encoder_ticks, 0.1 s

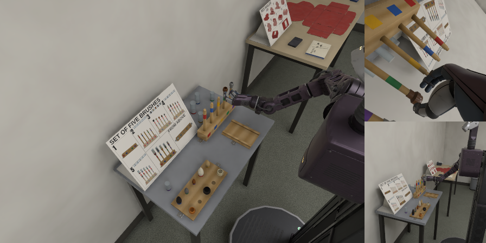R joints 13 61 -55 90 -96 -42 70, 514 -335 189, 89 -45 0, 45 89 8, 29, tips 12 18 104, 20 60 105, 5 60 105, -8 34 54, -18 33 49. Torso joints 775. Base. Camera 182 496 1058, 39 -50 -77, -84 -54 -7
2192,2738,1420,3067,951,1574,2845,29,12,18,104,20,60,105,5,60,105,-8,34,54,-18,33,49,775,0,0,2048

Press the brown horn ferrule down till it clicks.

2176,2768,1460,3155,1141,1639,2760,29,13,18,104,20,60,105,5,60,105,-8,34,56,-18,33,49,775,0,0,2048
